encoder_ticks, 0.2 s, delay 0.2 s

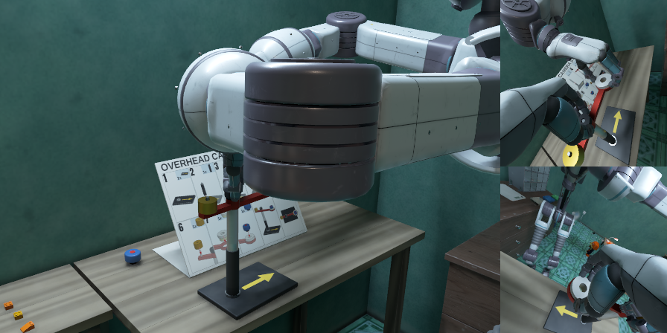R joints 124 18 -104 102 -45 73 92, 504 114 261, 1 0 -100, -94 34 -1, 49, tips 21 22 153, 34 91 154, 9 92 154. L joints 134 78 -114 128 100 -49 -14, 541 250 274, 0 1 -100, -49 87 1, 24, tips 28 -36 153, 33 -81 155, 8 -80 153. Torso joints 477. Camera 33 1043 627, 48 -82 -31, -86 -51 1
3455,2255,862,3208,1538,2875,3090,49,21,22,153,34,91,154,9,92,154,3576,2932,755,3509,3186,1490,1886,24,28,-36,153,33,-81,155,8,-80,153,477

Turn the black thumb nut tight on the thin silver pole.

3457,2255,862,3208,1538,2874,3092,34,23,40,150,33,84,153,8,84,152,3589,2911,737,3469,3311,1465,1684,8,21,-62,144,31,-64,150,8,-69,149,476
